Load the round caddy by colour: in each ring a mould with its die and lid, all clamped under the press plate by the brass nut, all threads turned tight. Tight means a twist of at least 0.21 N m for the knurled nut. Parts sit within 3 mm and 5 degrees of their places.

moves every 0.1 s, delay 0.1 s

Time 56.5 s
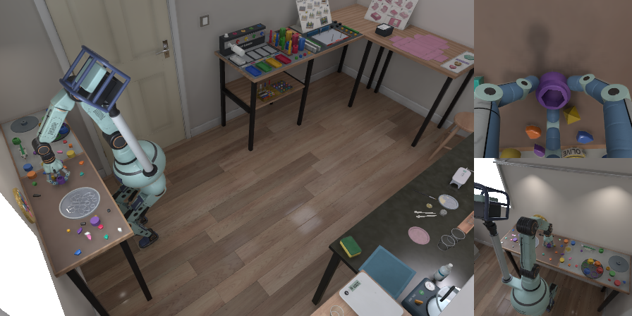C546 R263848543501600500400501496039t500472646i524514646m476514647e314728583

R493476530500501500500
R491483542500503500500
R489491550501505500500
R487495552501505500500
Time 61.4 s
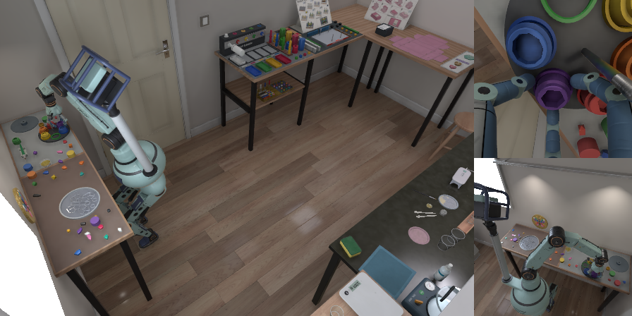C546 R220846660500600500406500534053t500465646i529517646m471517647e281742613

R492480511
R485480519500501499500
R483488522500507499500
R485497521500513500500
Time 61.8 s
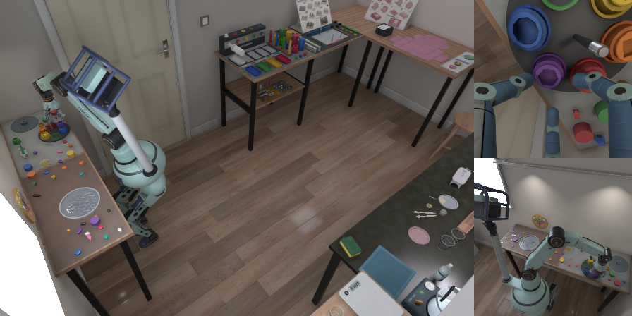C546 R217838664500600500406500535055t500465646i530518646m469518647e280743615

R486501519500516501500
R486502518500516500500
R486503519501516500500
R485505520501514500500
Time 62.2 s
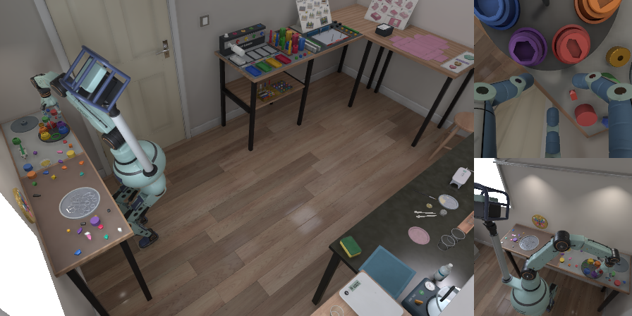C546 R210838672500600499416501554055t500465646i530518646m469518647e275749622

R483508522500509501500
R483511522
R488512516
R494512509
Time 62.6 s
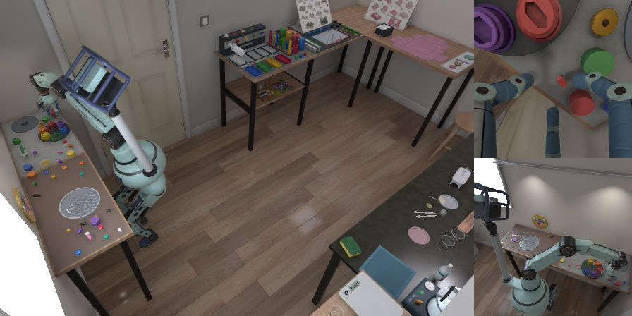C546 R203841682500600499424501565055t500465646i530518646m469518647e269758629

R497508503
R499504501
hold
hold
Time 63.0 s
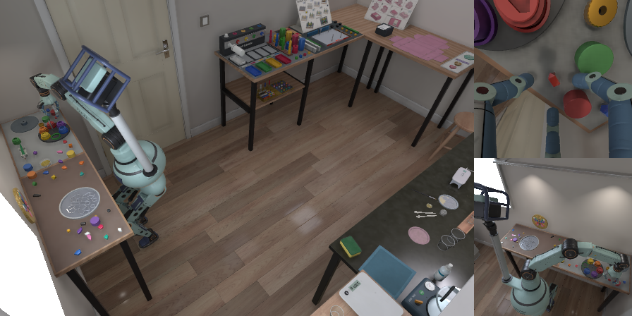C546 R202845684500600500424500565055t500465646i530518646m469518647e267761632

hold
R500503500500501500500t500511500i490494500m510494500
R500506499t500503499i497498499m504498499
R500511499500501500500t500503500i497498500m503498500
R500514500t500504500i496497500m504498500
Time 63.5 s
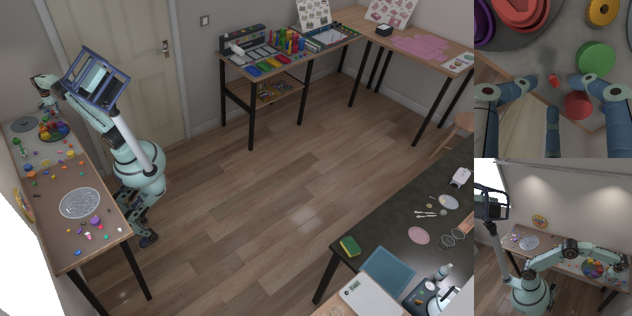C546 R202846684500600500425500566043t500471646i525515646m474515647e267761632

R500513500t500503501i497498501m503498501
R500509500t500504500i497498500m504498500
R500506500i499499500
R500505500t500505498i494496498m507497497
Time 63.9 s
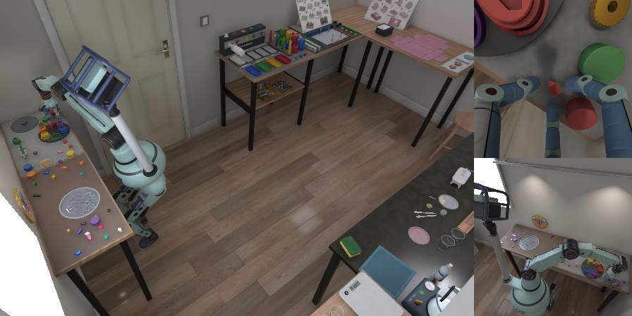C546 R202850684499600500425500566037t500473647i522513646m477513647e266762632

Rt500506498i493496497m507496497
hold
Rt500501500i498499500m501499500
Rt500499501i502501502
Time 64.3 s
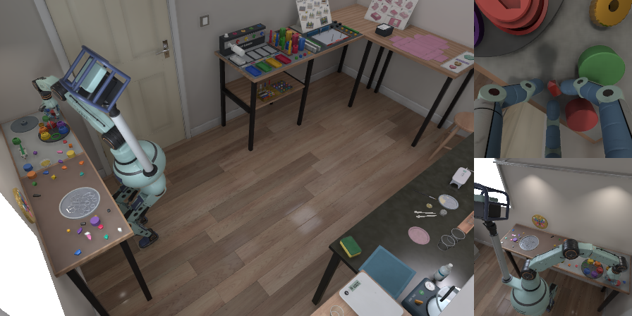C546 R202851684499600500425499566023t500479645i515509643m484510644e266762632

Rt500499501i503501502
Ri502500502
Rt500501500
Ri501500501m501500500
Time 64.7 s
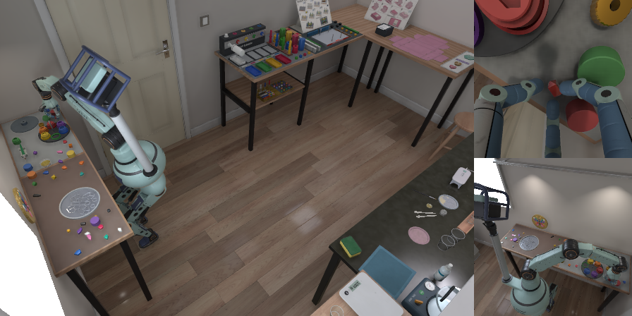C546 R202851684499600500425500566023t500478646i515509644m483510645e266762632

Rt500502500
hold
Ri501500501m501499501
Rt500501500
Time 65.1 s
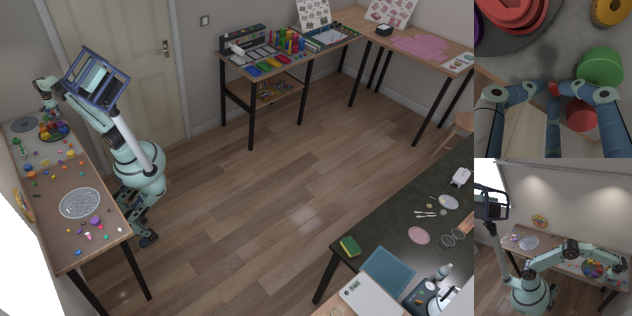C546 R202851684499600500425500566021t500480646i514509644m484510645e266762632

Rt500501500m501499500
Rt500502500i501499501m502499500
hold
Rm502499500
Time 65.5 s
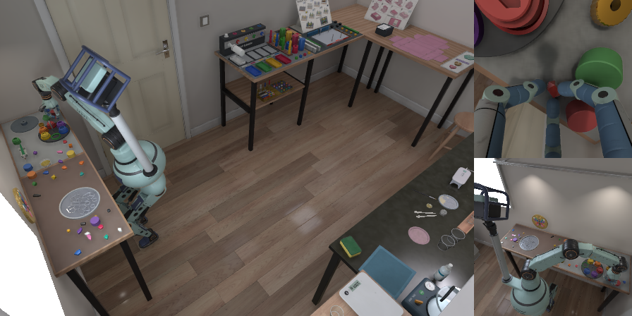C546 R202851684499600500425500566018t500481646i512508644m485509645e266763632

Rt500502500i501500501
Rm502499499
Ri500499500
hold
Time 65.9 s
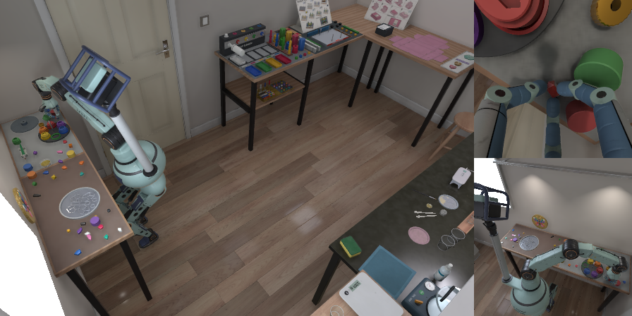C546 R202851684499600500425500566016t500483646i512507645m486508645e266763632

Rt500502499
hold
hold
R499493499500499499500
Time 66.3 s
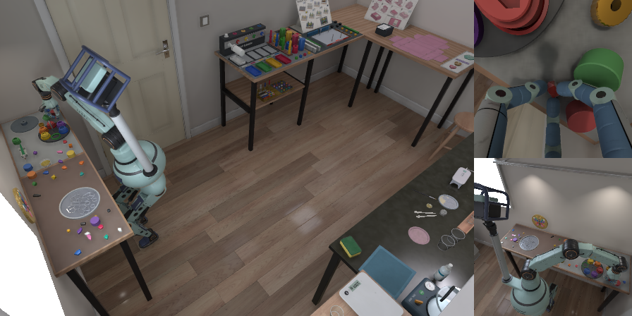C546 R202851684499600500425500566015t500483646i512507645m486508645e266763632

R500484496500498499500
R502478486500496500500t500501500i499500500
R503475474500493500500
R504475465500491500500
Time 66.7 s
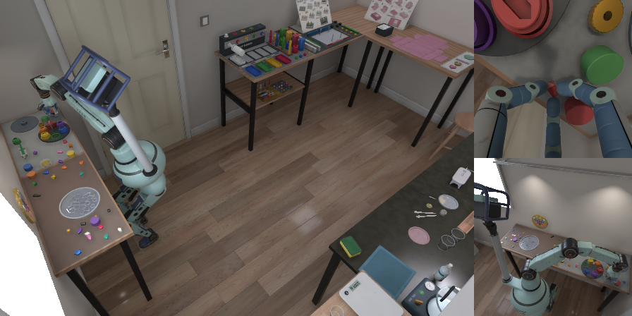C546 R202846681500600499423500564015t500483646i512507645m487508645e267760630

R505478461500490500500
R505483463500491499500i498499499
R504489468500492499500t500502499
R502499478500494500500
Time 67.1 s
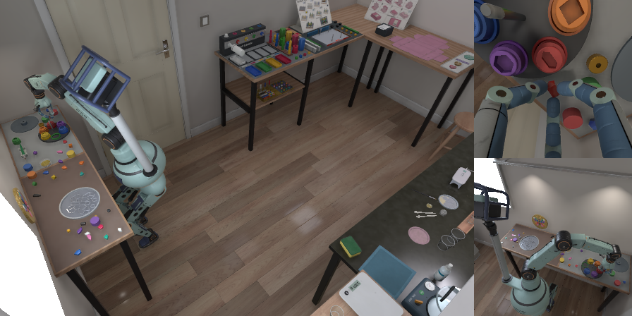C546 R204836666500600500415500553015t500483646i512507645m487508645e273750619

R501505487499496500500
R501506495
R500504499
hold
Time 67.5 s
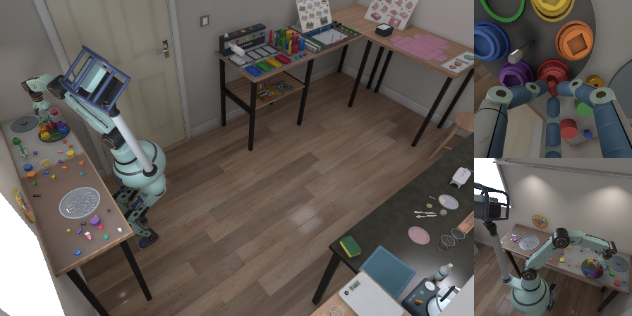C546 R205837659500600500412500547015t500484646i512507645m487508645e274748615

Ri500499500m501499500
Ri501500500m501499500
Rt500502501i500500502m500499502
Rt500502502m501499502
Ri499499502
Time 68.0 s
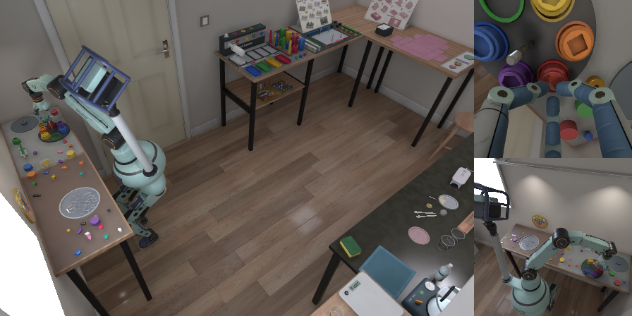C546 R205837659500600500412500547012t500486646i511507645m488507646e274748615

Rt500504501i497498501m504498501
Rt500505500i496498500m505498500
Rt500506500i495497500m505497500
Rt500506500i495497500m505497500
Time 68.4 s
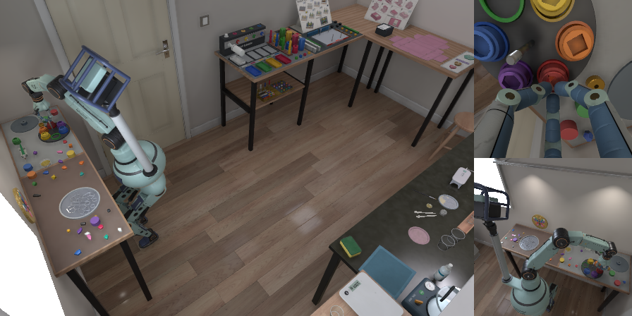C546 R205837659500600500412500547004t500490647i509505647m491505647e274748615

Rt500503500i497498500m503498500
Rt500505498i494497497m506496497
Rt500506497i493496496m507496496
Rm507496496
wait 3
Rt500499500
hold
Rt500499500
Rt500499500
Rt500499500
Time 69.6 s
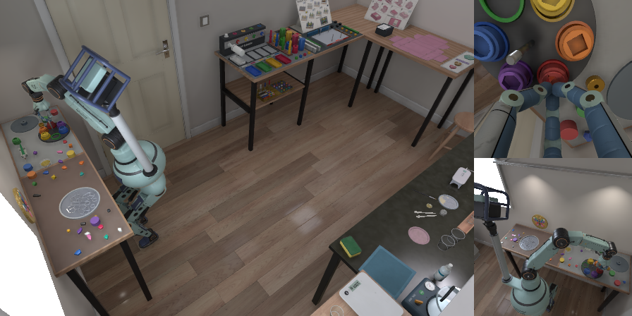C546 R205837659500600500412500547000t500490648i506503647m494503647e274748615

Rt500499500
Rt500499500
Rt500499500
Rt500499500
Rt500499500
Rt500499500
Rt500499500
Rt500499500
Rt500499500
Rt500499500
R500500501t500499500
Rt500499500
Rt500499500
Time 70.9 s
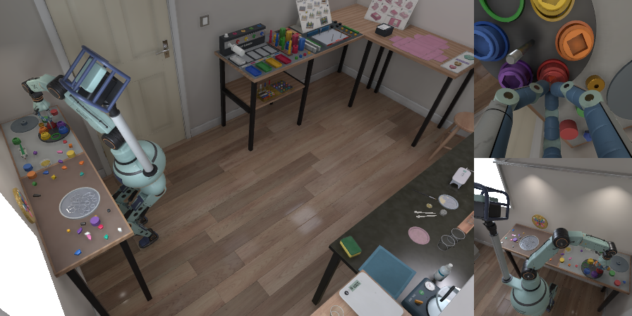C546 R205837659500600500412500547002t500486648i506501647m494501647e274748615

Rt500499500
Rt500499500
R500500500500503500500t500499500
R499500501500509500500t500499500
R498500502500515500500t500499500
R498500503500518500500t500498500
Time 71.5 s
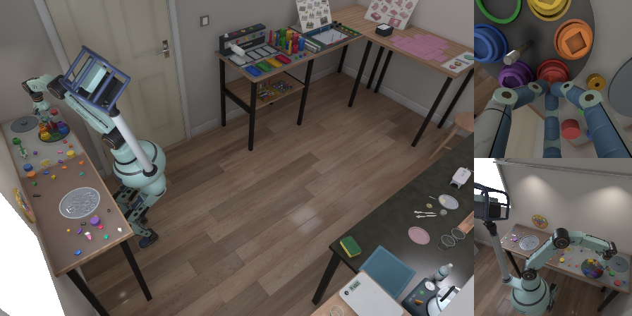C546 R204837659500600500415500552003t500484648i506501647m494501647e274748615

R498501503500519500500
R498501503500519500500
R498501503500518500500t500498499
R498500503500517500500
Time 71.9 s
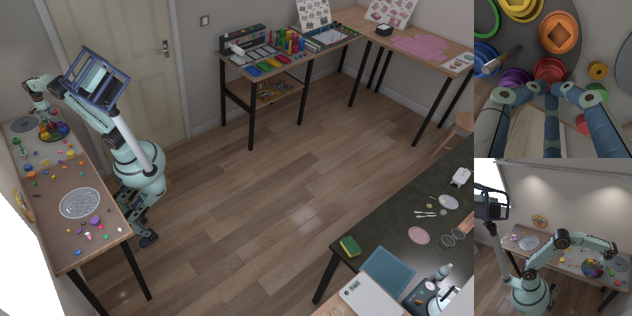C546 R204838661500600499433501574004t500482648i506501647m494501647e273749616

R498500502501512500500
Rt500498500
R500501500500501500500t500498500
hold
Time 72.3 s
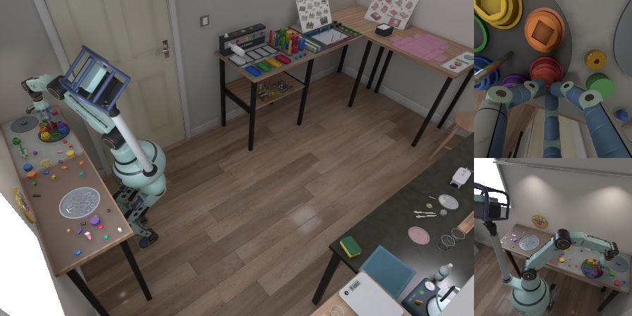C546 R203838662500600500447500585005t500481648i506501647m494501647e272750617

Rt500498500
Rt500498500
hold
Rt500498500
Rt500498500
hold
Rt500498500
Rt500498500
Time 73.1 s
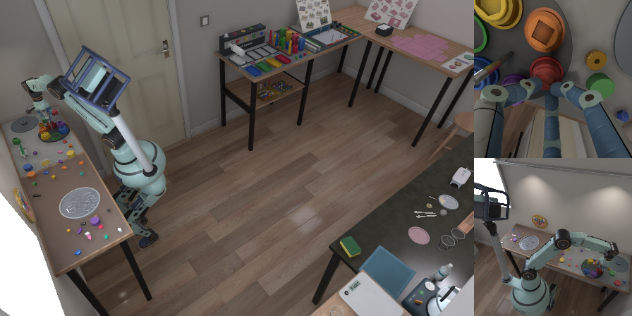C546 R203838662500600500447500585009t500475648i506501647m494501647e272750617

hold
Rt500498499
hold
Rt500498499
hold
Rt500498499
Rt500498500
R499501501t500497500
R498502501t500497500
